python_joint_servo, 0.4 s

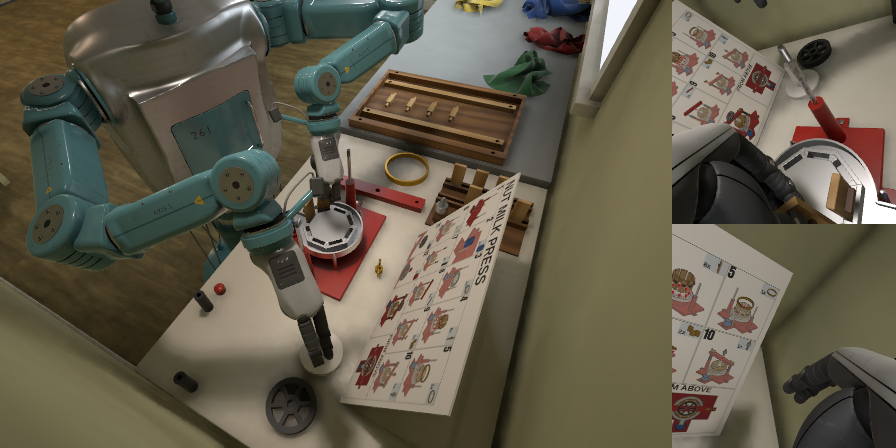R joints 91 21 -64 79 40 -96 66, 657 -148 998, 1 0 -100, 94 -34 1, 96, tips 15 -12 123, 21 105 125, 4 106 125. L joints 107 38 -98 127 68 -71 74, 426 75 928, -20 -1 -98, -91 36 19, 3, tips 14 -37 124, 21 -54 126, 4 -56 125. Torso joints 243. Base. Camera 862 -243 1482, -49 39 -78, 68 73 -6
right.servo_j([1.585, 0.363, -1.116, 1.385, 0.703, -1.683, 1.144])
right.gripper.move(0.096)
right.move_thumb(0.015, -0.012, 0.123)
right.move_index(0.021, 0.105, 0.125)
right.move_middle(0.004, 0.106, 0.125)
left.servo_j([1.866, 0.664, -1.703, 2.213, 1.192, -1.239, 1.285])
left.gripper.move(0.003)
left.move_thumb(0.014, -0.037, 0.124)
left.move_index(0.021, -0.054, 0.126)
left.move_middle(0.004, -0.056, 0.125)
torso.move(0.243)
base.move(0.000, 0.000, 0.000)

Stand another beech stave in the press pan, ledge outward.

right.move_index(0.021, 0.106, 0.124)
left.servo_j([1.853, 0.679, -1.708, 2.232, 1.148, -1.229, 1.306])
left.gripper.move(0.000)
left.move_thumb(0.016, -0.050, 0.120)
left.move_index(0.020, -0.044, 0.122)
left.move_middle(0.004, -0.052, 0.124)
